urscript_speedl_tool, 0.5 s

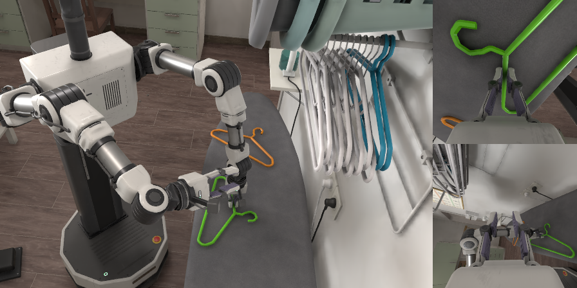R 81 695 600, 82 19 54, 11 87 -48, 30. L 139 1165 886, 0 100 0, -99 0 -13, 9. Camera 2043, 4 69 72, 100 -6 0

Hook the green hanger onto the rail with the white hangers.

speedl(in_tool([0.000, 0.000, 0.000, 0.00, 0.00, 0.00]), a=5) # right
rq_move(174) # right
speedl(in_tool([-0.001, -0.001, -0.001, 0.00, 0.00, -0.02]), a=5) # left
rq_move(182) # left
